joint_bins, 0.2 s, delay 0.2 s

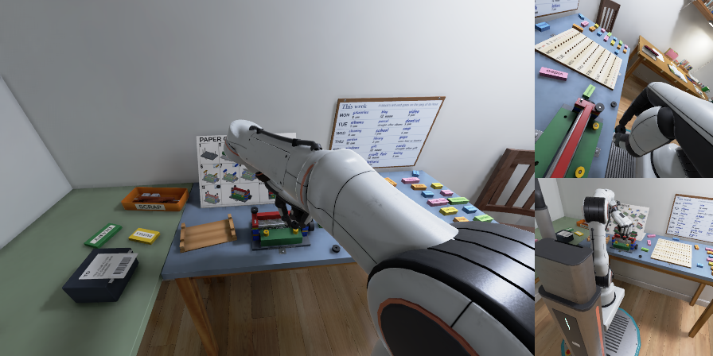R joints -20 -3 104 -74 123 80, 458 17 139, 1 1 -100, -20 -98 -1, 7, tips 22 47 176, 22 87 178, 10 63 90, -14 60 80, -31 59 73. Torso joints 290. Base. Camera 29 147 577, 84 -9 -54, -11 -99 0

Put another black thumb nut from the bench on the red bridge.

121 151 100 119 155 130 0 128 128 128 128 128 128 128 128 128 128 128 128 128 128 128 128 128 128 128
